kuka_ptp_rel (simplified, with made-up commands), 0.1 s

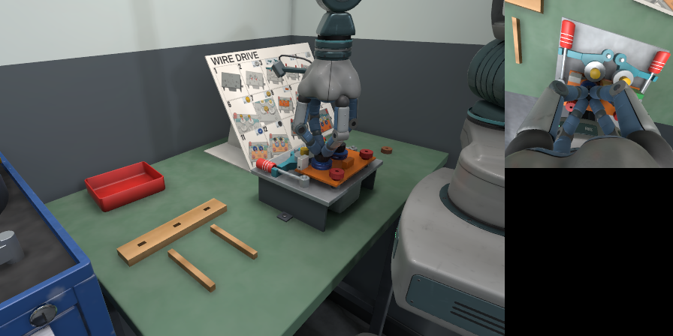R joints 83 -116 4 120 0 56 161, 341 3 132, 0 0 -100, -62 -78 0, 10, tips 0 -15 156, 15 0 156, 0 14 156, -14 0 156. Torso joints 572. Base. Camera 133 524 364, 52 -72 -45, -82 -58 -1

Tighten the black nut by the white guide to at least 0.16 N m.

PTP_REL {A1 -0.07, A2 -0.04, A3 -0.87, A4 -0.34, A5 0.04, A6 1.16, A7 0.07}
GRIP(0.0)
SET_index({index_x -1.0, index_y 0.0, index_z -1.0})
SET_middle({middle_x 0.0, middle_y -1.0, middle_z -1.0})
SET_ring({ring_x 1.0, ring_y 0.0, ring_z -1.0})
